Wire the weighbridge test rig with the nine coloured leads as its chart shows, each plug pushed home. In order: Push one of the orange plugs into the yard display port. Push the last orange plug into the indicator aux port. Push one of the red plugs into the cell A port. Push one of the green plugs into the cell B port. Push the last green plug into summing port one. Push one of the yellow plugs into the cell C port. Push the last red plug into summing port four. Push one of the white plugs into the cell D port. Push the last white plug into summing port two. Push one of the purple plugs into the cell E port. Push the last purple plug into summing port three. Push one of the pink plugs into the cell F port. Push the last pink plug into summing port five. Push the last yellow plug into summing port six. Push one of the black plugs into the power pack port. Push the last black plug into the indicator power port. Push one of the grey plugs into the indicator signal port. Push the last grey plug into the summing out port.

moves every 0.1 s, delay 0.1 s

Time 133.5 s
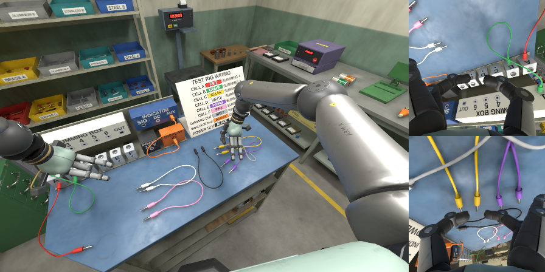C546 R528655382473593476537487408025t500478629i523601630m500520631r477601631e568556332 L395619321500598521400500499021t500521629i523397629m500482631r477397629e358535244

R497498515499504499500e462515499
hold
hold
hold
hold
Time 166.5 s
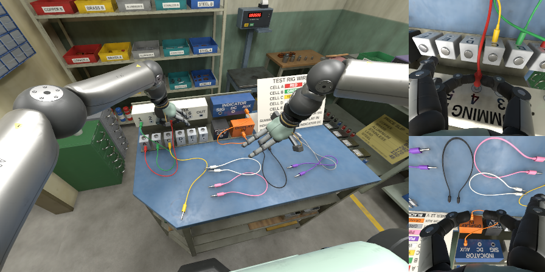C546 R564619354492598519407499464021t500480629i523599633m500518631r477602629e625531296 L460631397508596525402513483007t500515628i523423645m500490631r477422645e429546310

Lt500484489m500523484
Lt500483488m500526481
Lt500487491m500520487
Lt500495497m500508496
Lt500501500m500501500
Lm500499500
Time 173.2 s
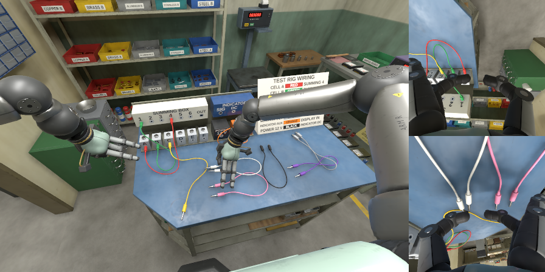C546 R518654349468594484517489402024t500478629i523599633m500520631r477602629e594544324 L412619337501597525400502494021t500520629i523399631m500481631r477398629e366536263

L466501467497502502500e486501464
L474500474498502501500e491503472
L487499486
hold
hold
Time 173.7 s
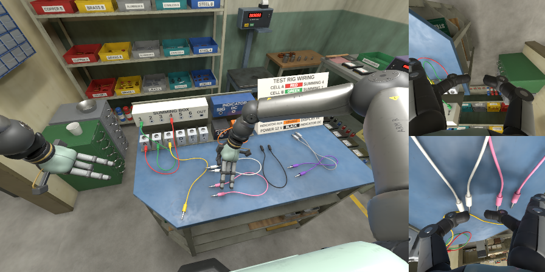C546 R518654349468594484517489402024t500478629i523599633m500520631r477602629e594546325 L396619322500598521400501498021t500520629i523399631m500481631r477398629e359538245

hold
L501499499
hold
hold
R500499499 L501499499
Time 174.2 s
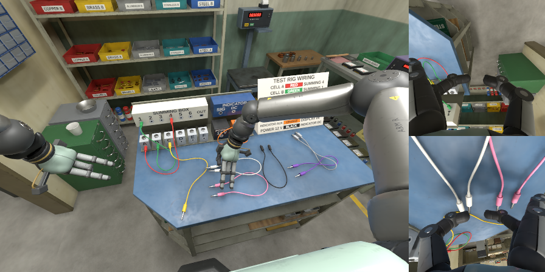C546 R518655349468594484517489402024t500478629i523599633m500520631r477602629e594546324 L396619322500598521400500498021t500520629i523399631m500481631r477398629e358538245

hold
hold
R505510503500504502500
R509520506500509503500 L501499499
R510522506500509503500
R507518505500506502500
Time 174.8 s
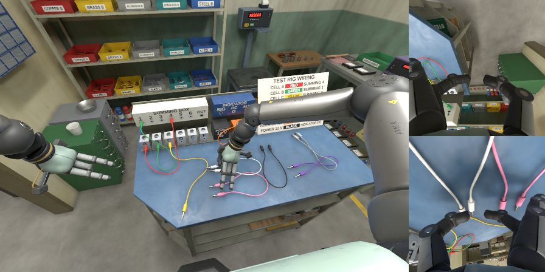C546 R520659351466593486511489401024t500478629i523599633m500520631r477602629e596549324 L396619322500598521400500498021t500520629i523399631m500481631r477398629e359538245

R503515502500503501500
R501512500
R500506499
Rt500498502
hold
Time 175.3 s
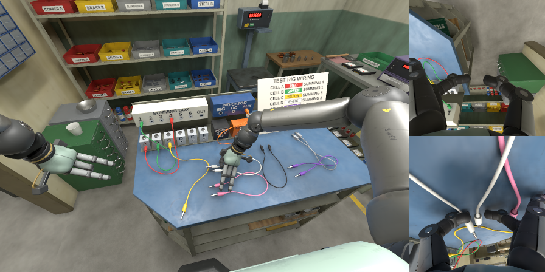C546 R521665353463592489505490401023t500480627i523599633m500520631r477602629e597554323 L396619322500598521400500498021t500520629i523399631m500481631r477398629e359538245

Rt500497504
R501504497
Rt500496505
hold
Rt500499503m500498500
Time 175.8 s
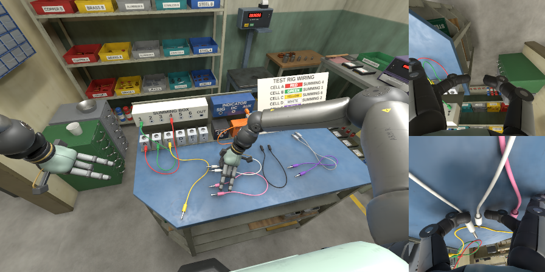C546 R521665353463592489505491401022t500480627i523599633m500520631r477602629e597554323 L396619322500598521400500498021t500520629i523399631m500481631r477398629e359538245

Rt500503502m500495500
Rm500495500
Rm500495500
Rt500502502m500495500
Rm500495500
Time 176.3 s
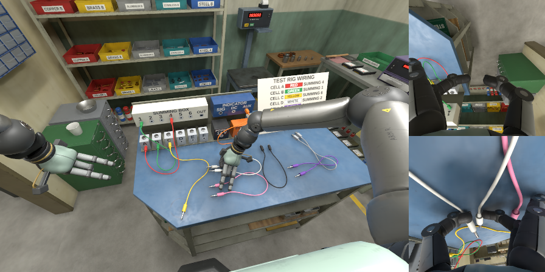C546 R521665353463592490505491401015t500483627i523599633m500515631r477602629e597554323 L396619322500598521400500498021t500520629i523399631m500481631r477398629e359537245

Rt500502502m500495500
Rt500502502m500495500
Rt500503502m500495500
Rt500498501m500499499
Rt500502500i500503498m500494497r500498502
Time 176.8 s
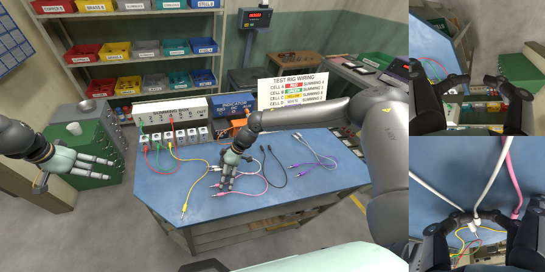C546 R521665353463592490505491401007t500485628i523599633m500510632r477602629e597554323 L396619322500598521400500498021t500520629i523399631m500481631r477398629e359537245

Rt500505498i500499500m500490494r500494505
R502502496t500506498i500496503m500488493
R502495496i500494505r500494505
R501485496i500494505r500494505
R501471498t500506498i500493505m500490494r500493505e505482498
